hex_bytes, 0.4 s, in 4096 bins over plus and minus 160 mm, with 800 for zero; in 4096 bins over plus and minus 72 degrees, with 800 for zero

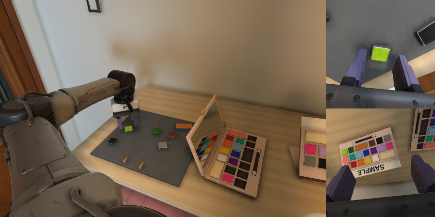R 420 202 363, 0 100 0, -91 0 41, 94. L -149 463 625, 0 100 0, -96 0 -29, 47. Base. Camera 1290, -1 54 84, 100 3 0

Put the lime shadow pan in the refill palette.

80080080080080080000080680583D7FF803808806800800800
